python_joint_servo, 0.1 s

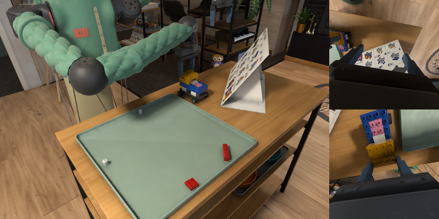R joints 81 -4 -85 104 -98 97 102, 501 324 121, 0 0 -100, 8 -100 0, 63. L joints 31 123 -31 128 115 -76 17, 438 600 300, 0 0 -100, 0 100 0, 110. Torso joints 612. Base. Camera 1260 -322 558, -69 46 -55, 57 82 -3
right.servo_j([1.407, -0.068, -1.491, 1.809, -1.718, 1.691, 1.778])
right.gripper.move(0.063)
left.servo_j([0.537, 2.152, -0.549, 2.231, 2.003, -1.325, 0.301])
left.gripper.move(0.110)
torso.move(0.612)
base.move(0.000, 0.000, 0.000)

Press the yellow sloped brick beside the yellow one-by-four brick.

right.servo_j([1.405, -0.068, -1.494, 1.807, -1.721, 1.689, 1.776])
right.gripper.move(0.053)
